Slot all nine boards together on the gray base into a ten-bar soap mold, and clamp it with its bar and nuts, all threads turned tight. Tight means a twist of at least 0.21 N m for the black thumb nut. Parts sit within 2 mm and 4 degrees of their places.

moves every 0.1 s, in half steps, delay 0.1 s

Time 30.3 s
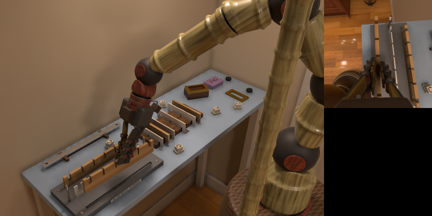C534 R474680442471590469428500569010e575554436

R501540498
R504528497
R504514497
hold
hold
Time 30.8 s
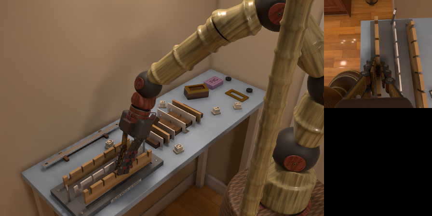C534 R474687441470590469428500569010e571557437

hold
R504502502
R501506503
R502508501
R503504499
hold
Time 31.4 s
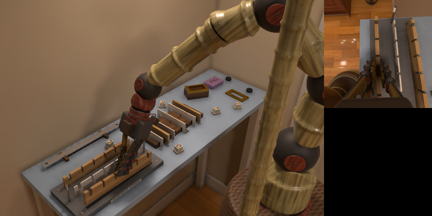C534 R474689442471590469428500569010e569557437

R504498497
R504500497
R504500500
R504500500
R506500501
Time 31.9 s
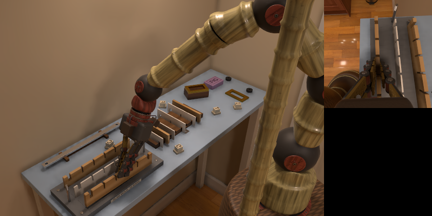C534 R474690442471590469428500569010e569558437

R504500500
R504500502501500498500
R502502501502500496500
R501504498504500497500
R501504498504500497500
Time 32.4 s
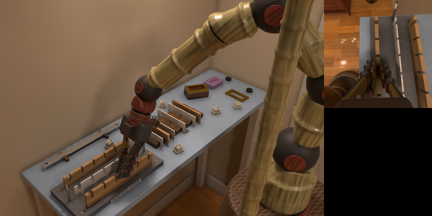C534 R474691442472591470428501569010e568558437

R501502498503500499500
hold
hold
R503500499500500500510
R503500499500500500509
hold
